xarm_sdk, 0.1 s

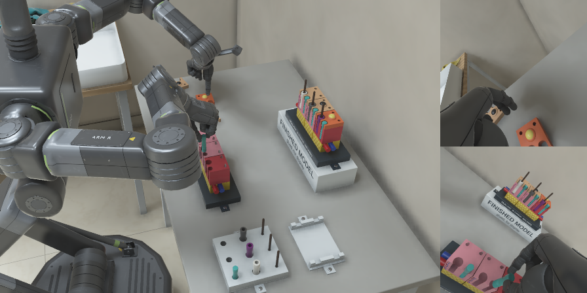R 400 13 178, 2 1 -100, 98 20 2, 1, tips 15 35 124, 16 57 126, 7 45 63, -10 42 56, -22 42 51. L 419 390 75, 0 0 -100, 16 -99 0, 72, tips 15 -3 124, 24 -90 126, 7 -90 125, -10 -40 66, -22 -39 59. Base. Camera 381 -965 1037, 5 73 -68, 100 -7 -1
right.set_servo_cartesian([399.9, 13.3, 177.6, 178.7, -0.2, 101.7])
right.set_gripper_position(12)
right.move_thumb(14.8, 34.8, 124.0)
right.move_index(15.9, 57.4, 125.6)
right.move_middle(6.8, 44.8, 62.9)
right.move_ring(-10.0, 42.3, 56.2)
right.move_little(-21.8, 41.9, 50.8)
left.set_servo_cartesian([419.2, 390.0, 74.8, 179.8, 0.2, 8.9])
left.set_gripper_position(641)
left.move_thumb(14.6, -2.8, 124.5)
left.move_index(23.6, -90.1, 125.6)
left.move_middle(6.6, -90.3, 125.4)
left.move_ring(-9.7, -40.0, 66.0)
left.move_little(-21.7, -39.5, 59.0)
base.move(0.0, 0.0, 0.0)

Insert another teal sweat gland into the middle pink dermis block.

right.set_servo_cartesian([399.9, 14.4, 176.6, 178.7, -0.2, 101.8])
right.set_gripper_position(0)
right.move_thumb(16.0, 46.5, 120.3)
right.move_index(17.9, 45.6, 121.6)
right.move_middle(6.8, 44.9, 62.8)
right.move_ring(-10.4, 41.6, 56.8)
right.move_little(-21.5, 41.9, 50.7)
left.set_servo_cartesian([419.2, 390.5, 74.5, 179.8, 0.2, 8.9])
left.move_thumb(14.7, -3.2, 124.5)
left.move_index(23.6, -90.3, 125.6)
left.move_middle(6.6, -90.5, 125.4)
left.move_ring(-9.8, -40.0, 66.1)
left.move_little(-21.3, -39.6, 58.2)
base.move(0.0, 0.1, 0.0)
